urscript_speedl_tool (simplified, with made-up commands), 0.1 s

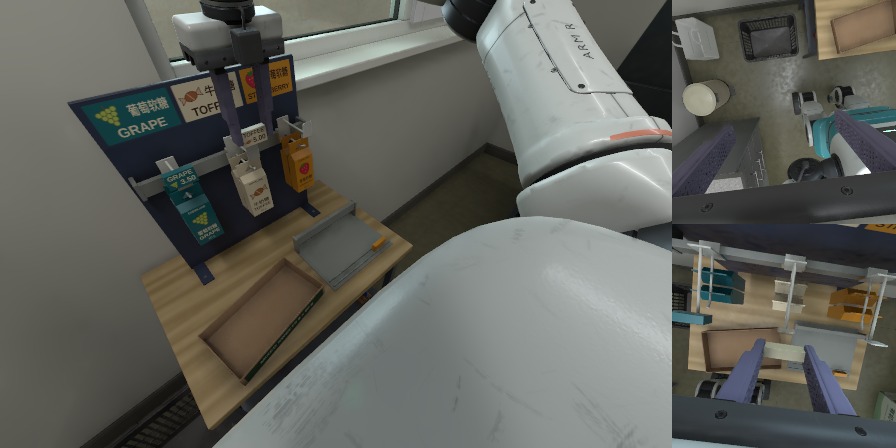R -149 215 428, -9 99 10, 74 0 68, 48. L -324 -7 -130, 0 100 0, 72 0 69, 128. Base. Head -44 47. Camera 619, 0 73 69, 100 0 0

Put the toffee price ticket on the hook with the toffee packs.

right: speedl(in_tool([0.000, 0.000, 0.000, 0.00, 0.00, 0.00]), a=5)
right: rq_move(163)
left: speedl(in_tool([0.000, 0.000, 0.000, 0.00, 0.00, 0.00]), a=5)
left: rq_move(0)
set_base([0.000, 0.000, 0.00])
set_head([0.00, 0.00])
